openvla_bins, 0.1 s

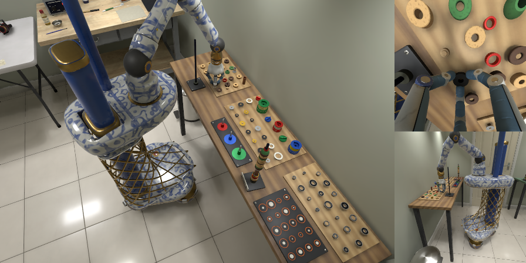R 103 -282 1393, 1 59 81, 84 44 -33, 25, tips 0 -19 146, 18 10 146, -18 10 146. Base. Camera 1760, -1 -59 -81

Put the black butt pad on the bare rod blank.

127 124 122 128 128 128 18 128 128 128 128 128 128 128 128 128 128 128 128
